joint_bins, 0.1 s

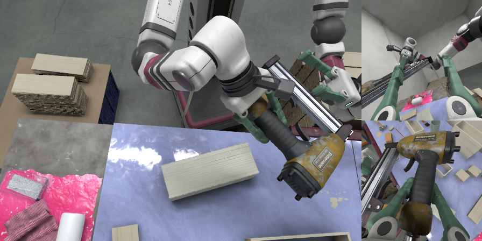R joints 54 38 92 -119 100 9, 554 -166 372, 53 43 -73, 43 -88 -21, 33. L joints 44 -2 46 -56 99 -101, 463 -21 365, -33 -80 51, -94 26 -21, 88. Torso joints 718. Camera 697 -394 885, -37 12 -92, 28 96 1

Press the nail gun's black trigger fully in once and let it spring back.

128 128 128 128 128 128 0 128 128 128 128 128 128 225 128
